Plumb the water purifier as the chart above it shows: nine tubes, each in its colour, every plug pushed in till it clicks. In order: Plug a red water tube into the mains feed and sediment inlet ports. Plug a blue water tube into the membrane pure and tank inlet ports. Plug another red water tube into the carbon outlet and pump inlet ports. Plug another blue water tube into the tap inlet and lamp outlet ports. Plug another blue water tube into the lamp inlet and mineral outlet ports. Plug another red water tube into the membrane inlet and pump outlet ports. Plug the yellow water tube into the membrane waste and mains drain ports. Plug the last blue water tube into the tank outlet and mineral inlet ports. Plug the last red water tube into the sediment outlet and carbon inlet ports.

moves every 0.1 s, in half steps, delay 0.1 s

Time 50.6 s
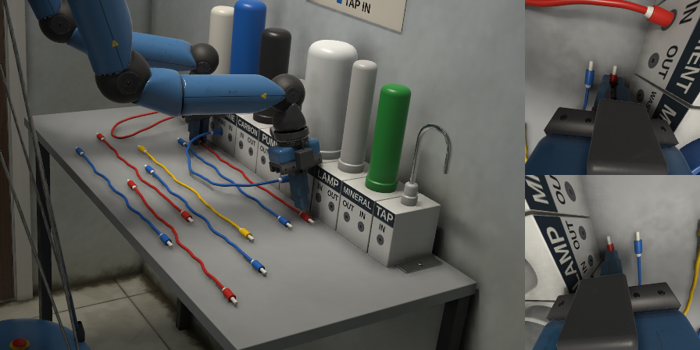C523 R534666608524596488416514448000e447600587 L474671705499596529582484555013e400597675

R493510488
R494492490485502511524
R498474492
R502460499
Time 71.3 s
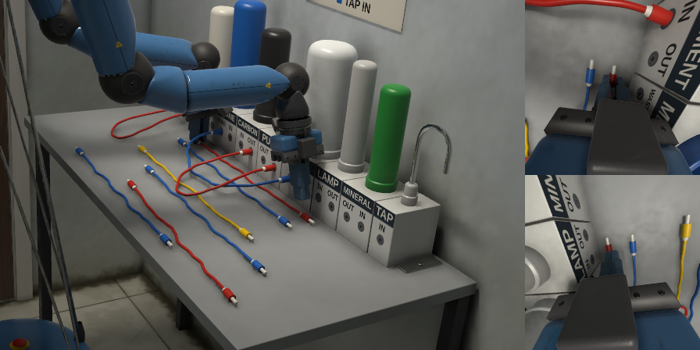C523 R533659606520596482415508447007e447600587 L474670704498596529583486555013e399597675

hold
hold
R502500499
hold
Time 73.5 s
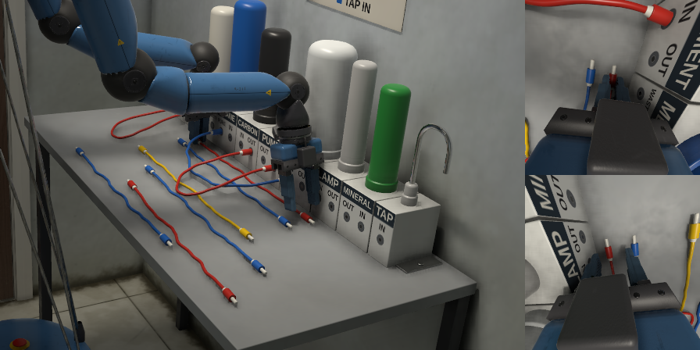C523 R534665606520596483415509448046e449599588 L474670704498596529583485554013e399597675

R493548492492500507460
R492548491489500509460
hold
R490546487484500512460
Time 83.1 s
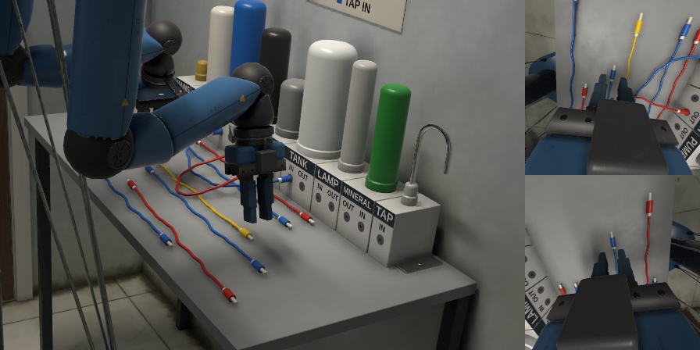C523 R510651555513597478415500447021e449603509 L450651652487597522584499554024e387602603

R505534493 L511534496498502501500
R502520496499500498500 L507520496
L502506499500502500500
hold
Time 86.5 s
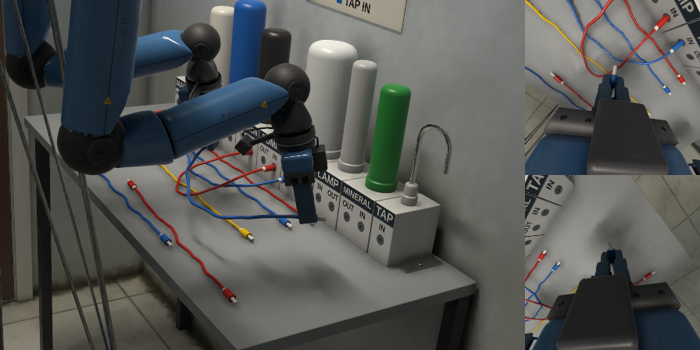C523 R532644548525597501499501400012e447603512 L486644623512596524589500455013e399604610

R527508512500458500500 L583508419497542499500
R527512519500458500500 L589512417497542499500
R529514523502460499500 L592514418497540499500
R532518523503462501500 L590518424499538498500
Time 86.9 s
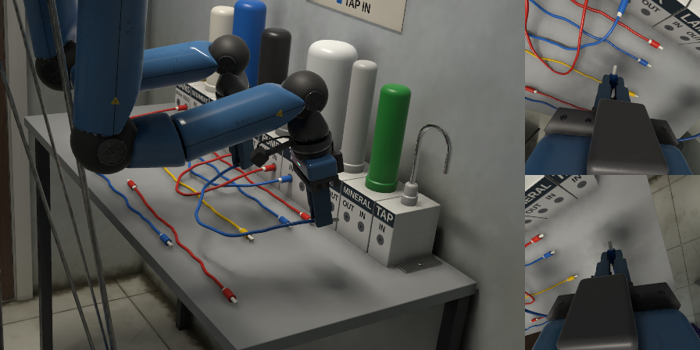C523 R538646551524597509532501405012e451603515 L505646605519597517570499428013e414603608

R535524526503466501500 L591524433499534498500
R547538531500478500500 L593540457496522498500
R561550534500490500500 L594552483496510498500
R561552534 L584552503
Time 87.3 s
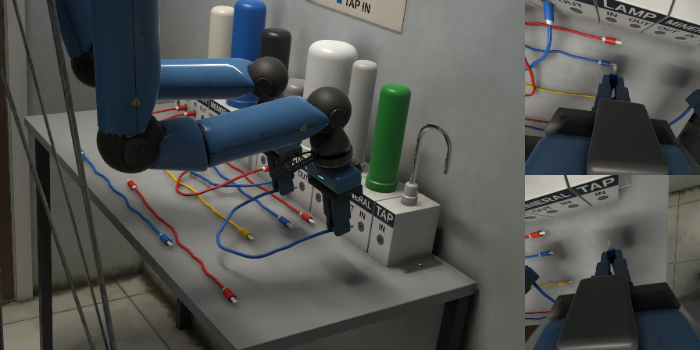C523 R548653557521597514551502414012e459604519 L525653593523597512553498415013e431598603

R554544531 L570546513
R538528522 L544530517499500498500
R520512511 L521514513
R507502505 L507504508
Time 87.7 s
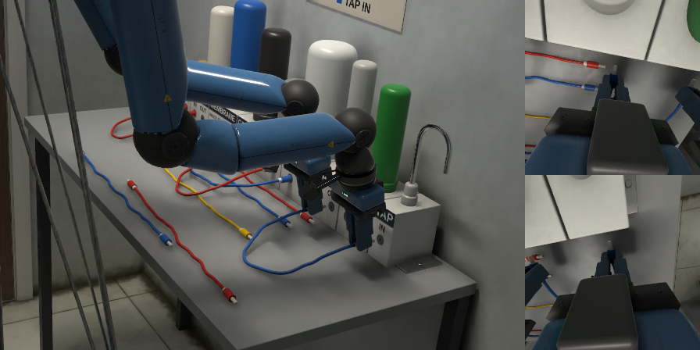C523 R558662563520597515551502414012e471602524 L538661595523597511552498414013e446591602

hold
hold
R500500500500498500500
hold
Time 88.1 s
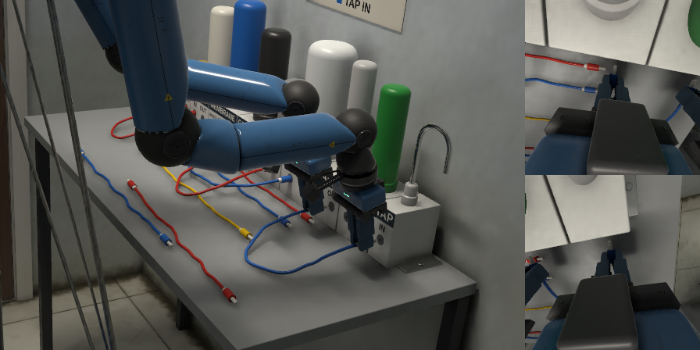C523 R559662563521597515551502414012e472602524 L538661596524597511552497415013e447591602

hold
L500500500
hold
hold
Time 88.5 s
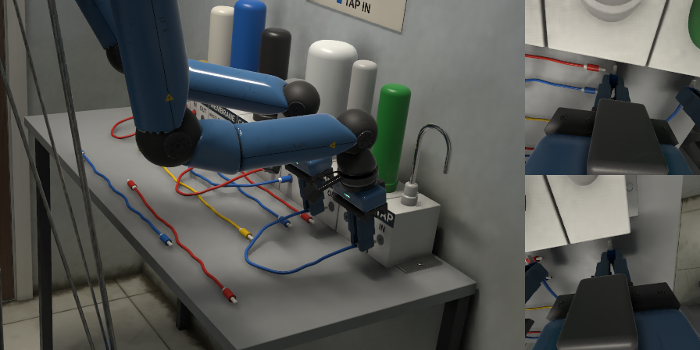C523 R559662563521597515552502415012e472602524 L539662596523597511552497415013e447591602

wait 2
R501500502 L503500501
R505500504 L505500504
R510498506 L509500508
R514498508 L514502508
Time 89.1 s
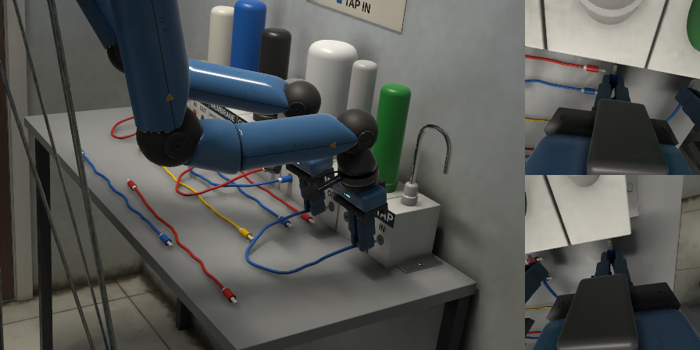C523 R559662564521597515552502415012e473602525 L539662596523597511552497415013e448590602

R518500511 L517500509
R519500512 L518500511
R520500511 L520500511
R523500512 L524498514
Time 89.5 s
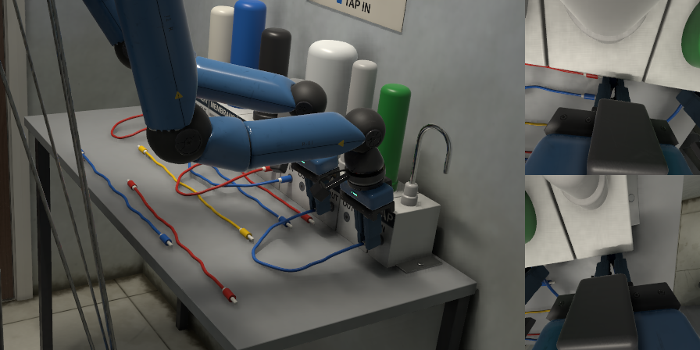C523 R562662566520597515552502415012e477601526 L542662598523597511552497415013e452588603

R523500512 L524498514
R526500513 L527500515
hold
R516500507 L517500509502500496500
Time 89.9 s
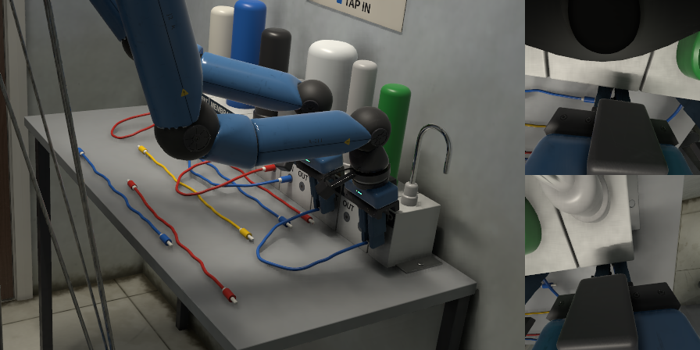C523 R564662567519597514552502415012e480600528 L544662600522597511552498415013e456585603

R509500504 L510500506
R502500499 L504500500
R498500497 L499500498
R495500496 L496500498
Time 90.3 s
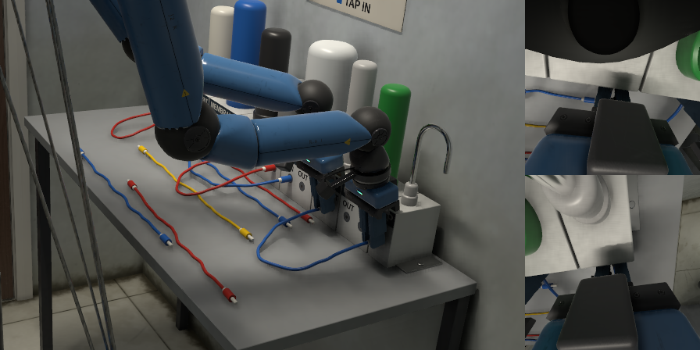C523 R564662567520597515552502415012e479601527 L544662600522597511552498415013e454586603

hold
hold
hold
hold
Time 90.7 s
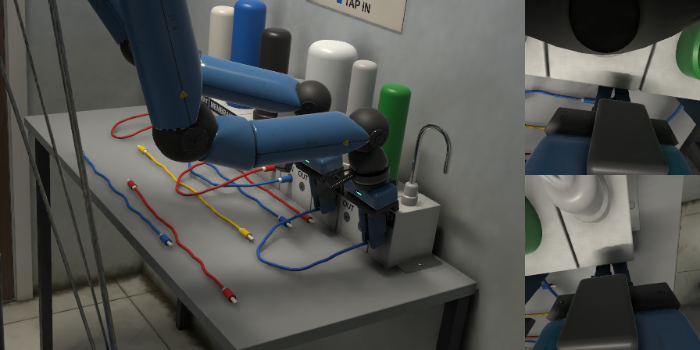C523 R564662567521597515552502415012e478601527 L544662600523597512552498415013e453587603

R496500498500500500514 L497500499500500500515
R495500496500500500510 L496500498500500500510
L496500498
hold
hold
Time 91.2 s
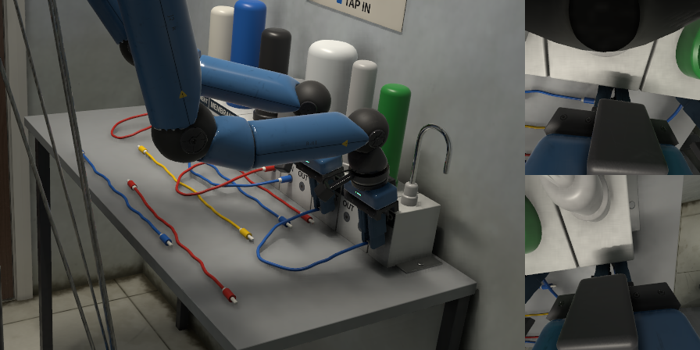C523 R564662567521597515552502415020e478601527 L544662599524596512552498415016e453587603

hold
R495490498 L495490498
R488474495 L486474496
R474462494500504500500 L469462502500496500500
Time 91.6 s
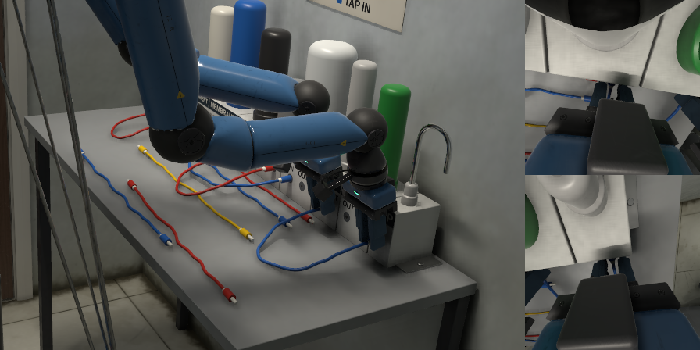C523 R563661566521597515552502415022e477601526 L543661599523597512552498415023e452588603

R459456496500510500500 L448456518500490500500
R449462504500516500500 L428464543500484500500
R446480514498522501500 L416480566500480500500
R448492522498526501500 L413494582501474502500
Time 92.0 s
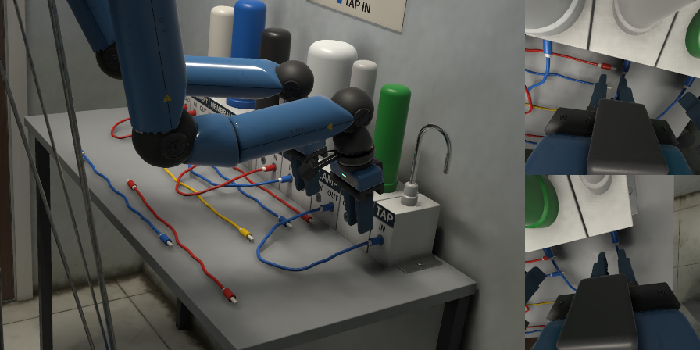C523 R555653565522597514546502411022e470603524 L533653603523596513558498418023e440595605

R452496525500530500500 L416498587501470502500
R459498525501536502500 L422500590501464502500
R467500530501542502500 L431500594501456502500
R473500534500548500500 L437500596501452502500
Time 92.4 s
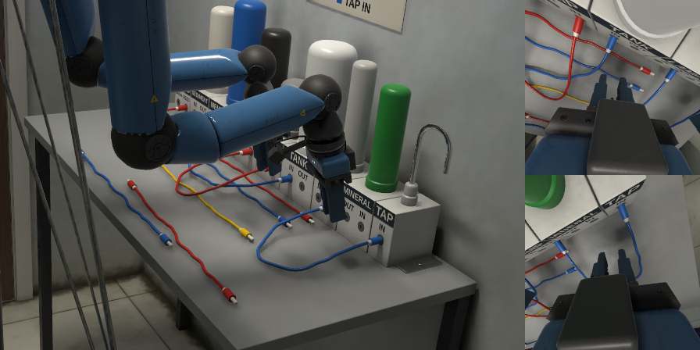C523 R544652571524597508524502403022e464603522 L514652621519597518574498433023e423601610

R476500534498552501500 L438500597501450502500
R480500537498552501500 L442502600501448502500
R481502539500550500500 L444504601501448502500
R481504539500550500500 L446504600501448502500
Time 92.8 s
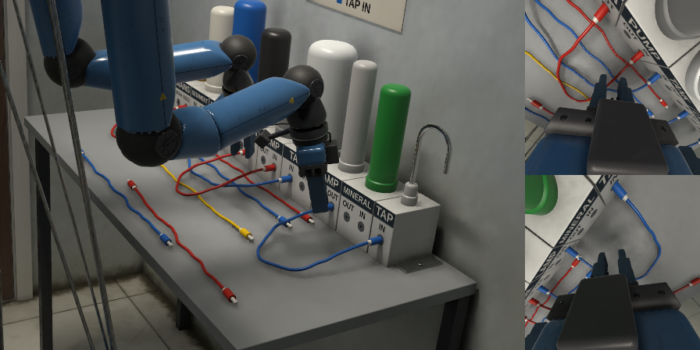C523 R539652578525597497486501401022e466603526 L500652642510597523594498465023e416602613

R481504539501552502500 L446504600501448502500
R481504540501552502500 L449506600501448502500
R481506540500552500500 L449506600501448502500
R480508541498550501500 L447508601503450501500
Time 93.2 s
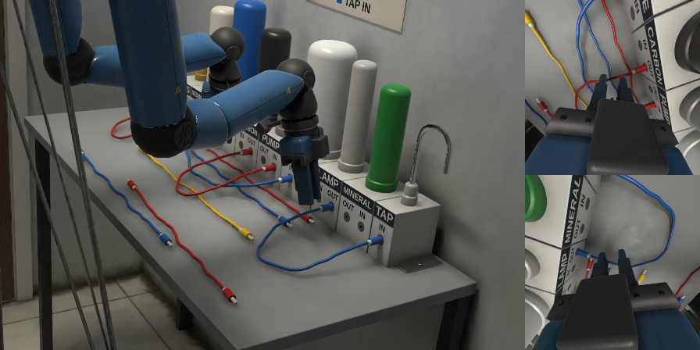C523 R535653587522597488449501414022e470602533 L488653664500597525600499504023e416602617

R476510539498546501500 L443510601503456501500
R473512538500540500500 L439514599501460502500
R470516536500534500500 L437516596501464502500
R471516530500528500500 L442516581501472502500
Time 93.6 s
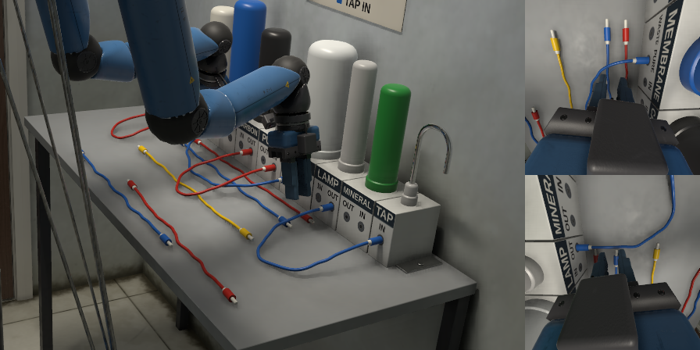C523 R529655596517597480422500437022e474599542 L476655686491597523593500538023e418601623

R480512521501520502500 L457512559503482501500
R489506513503510501500 L476506534503490501500
R496502505502504499500 L492500514
L499498503500498500500
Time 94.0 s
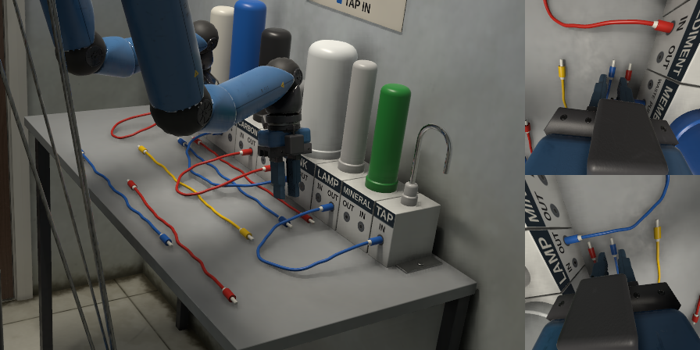C523 R525658601513597478413500450022e475598546 L466658699487597522586500552023e418600628

hold
L500500500
hold
hold
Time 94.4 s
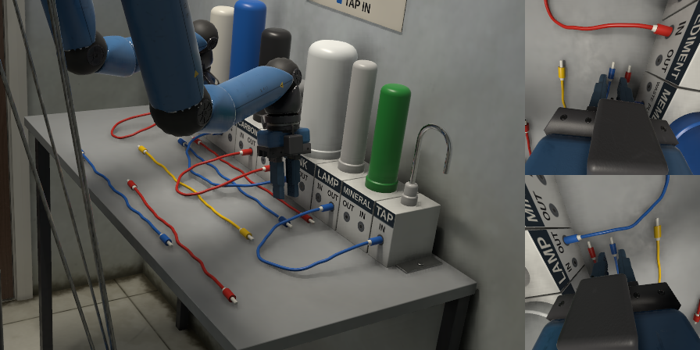C523 R525658601513597478413501450022e475598546 L466658699487597522585500552023e419600628

hold
R502500499
hold
hold
hold
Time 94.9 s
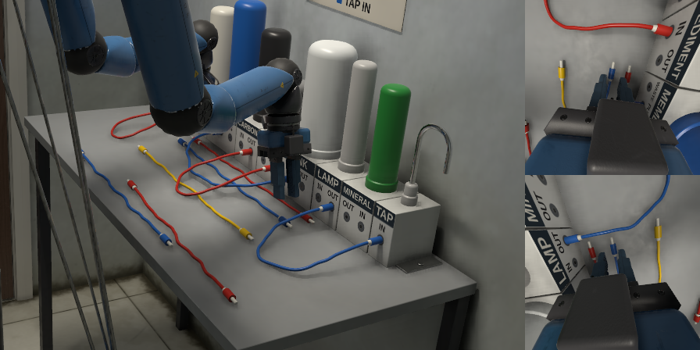C523 R525658601513597478413501450022e475598546 L466658699487597522585500552023e419600628

R498512501 L500512500
R498526501498498501500 L500528500
R498542501 L499542498500502500500
R498550501500498500500 L500550500
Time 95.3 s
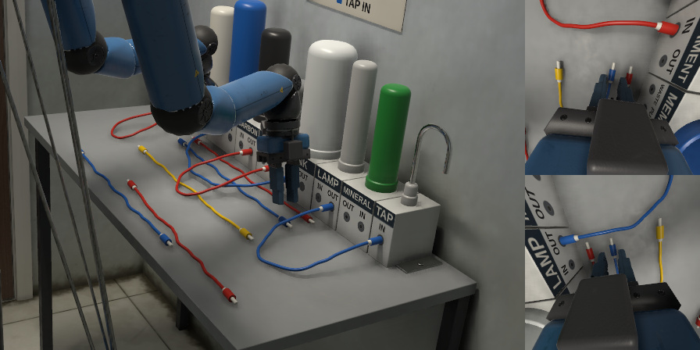C523 R525662601513597477414500450022e475597546 L466662699487597522585500552023e419600629

R500544500 L500546500
R500532500500498500478 L500532500500500500478
R500520500 L499518498
L499508498
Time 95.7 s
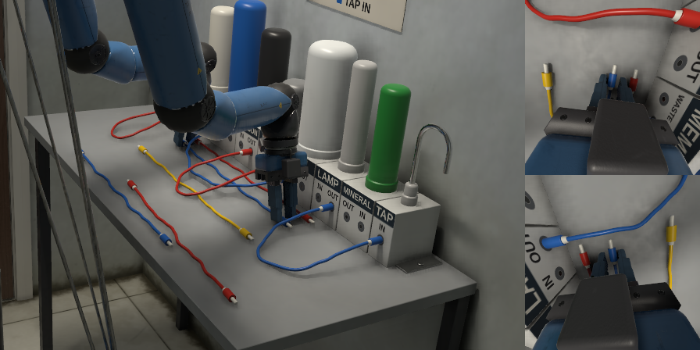C523 R525671601513596477414499449022e476597548 L466671699486597522586501552023e420600629

R500500500
hold
hold
R500500500
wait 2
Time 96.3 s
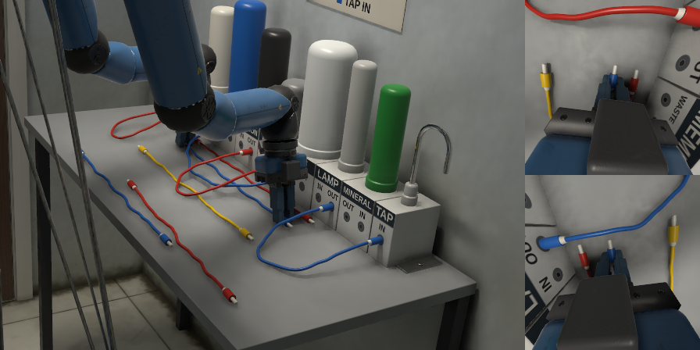C523 R525672601513597477414500449012e476597548 L466672699487597522586500552012e420600629

R497478499 L499480498500502500500
R492456498500496500500 L496458493500504500500
R482438492500486500500 L488436484500514500500
R471428482500474500500 L476426470500524500500
